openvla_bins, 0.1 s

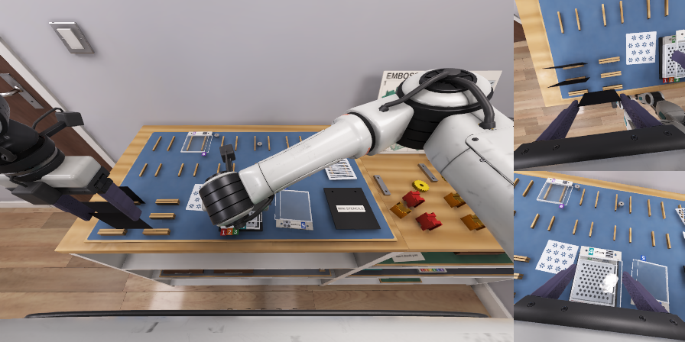R -42 80 492, 0 16 99, 100 0 0, 111. L -333 98 390, 0 64 77, 100 0 0, 99. Base. Head 0 50. Camera 1352, 0 -64 -77

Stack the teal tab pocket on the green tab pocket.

127 129 129 128 128 128 213 128 128 128 128 128 128 188 128 128 128 128 128
